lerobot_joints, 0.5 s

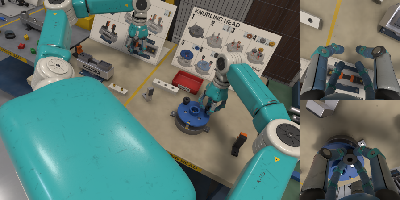R joints 99 18 -73 63 96 -93 -153, 510 9 92, -1 -1 -100, -79 -62 1, 22, tips 0 -18 123, 18 0 123, 0 18 123, -18 0 123. L joints 75 82 -56 99 -80 99 -144, 457 405 141, 0 0 -100, -100 -2 0, 35, tips 0 24 123, 24 0 123, 0 -24 123, -24 0 123. Torso joints 373. Base. Camera -79 -217 681, 52 47 -72, 76 -64 13
{"right_j1.pos": 98.9, "right_j2.pos": 18.2, "right_j3.pos": -73.4, "right_j4.pos": 63.1, "right_j5.pos": 95.5, "right_j6.pos": -92.5, "right_j7.pos": -153.3, "right_grip.pos": 17, "right_thumb_x.pos": 0.0, "right_thumb_y.pos": -17.6, "right_thumb_z.pos": 123.3, "right_index_x.pos": 17.7, "right_index_y.pos": 0.0, "right_index_z.pos": 122.7, "right_middle_x.pos": 0.0, "right_middle_y.pos": 17.6, "right_middle_z.pos": 122.6, "right_ring_x.pos": -17.6, "right_ring_y.pos": 0.0, "right_ring_z.pos": 123.1, "left_j1.pos": 75.1, "left_j2.pos": 81.9, "left_j3.pos": -55.7, "left_j4.pos": 98.7, "left_j5.pos": -80.4, "left_j6.pos": 99.3, "left_j7.pos": -143.6, "left_grip.pos": 28, "left_thumb_x.pos": 0.0, "left_thumb_y.pos": 24.2, "left_thumb_z.pos": 123.3, "left_index_x.pos": 24.1, "left_index_y.pos": 0.0, "left_index_z.pos": 123.2, "left_middle_x.pos": 0.0, "left_middle_y.pos": -24.1, "left_middle_z.pos": 123.2, "left_ring_x.pos": -24.1, "left_ring_y.pos": 0.0, "left_ring_z.pos": 123.2, "t1.pos": 373.4, "forward.pos": 0.0, "left.pos": 0.0, "turn_left.pos": 0.0}

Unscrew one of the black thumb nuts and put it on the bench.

{"right_j1.pos": 100.0, "right_j2.pos": 18.8, "right_j3.pos": -74.9, "right_j4.pos": 63.5, "right_j5.pos": 97.2, "right_j6.pos": -91.6, "right_j7.pos": -94.0, "right_grip.pos": 28, "right_thumb_x.pos": 0.0, "right_thumb_y.pos": -24.8, "right_thumb_z.pos": 123.3, "right_index_x.pos": 26.0, "right_index_y.pos": 0.0, "right_index_z.pos": 122.9, "right_middle_x.pos": 0.0, "right_middle_y.pos": 25.9, "right_middle_z.pos": 122.7, "right_ring_x.pos": -24.7, "right_ring_y.pos": 0.0, "right_ring_z.pos": 123.1, "left_j1.pos": 75.5, "left_j2.pos": 82.0, "left_j3.pos": -55.6, "left_j4.pos": 98.6, "left_j5.pos": -80.3, "left_j6.pos": 99.7, "left_j7.pos": -143.5, "left_grip.pos": 28, "left_thumb_x.pos": 0.0, "left_thumb_y.pos": 23.9, "left_thumb_z.pos": 123.6, "left_index_x.pos": 24.6, "left_index_y.pos": 0.0, "left_index_z.pos": 123.4, "left_middle_x.pos": 0.0, "left_middle_y.pos": -24.7, "left_middle_z.pos": 123.4, "left_ring_x.pos": -24.7, "left_ring_y.pos": 0.0, "left_ring_z.pos": 123.4, "t1.pos": 371.2, "forward.pos": 0.3, "left.pos": 0.0, "turn_left.pos": 0.0}
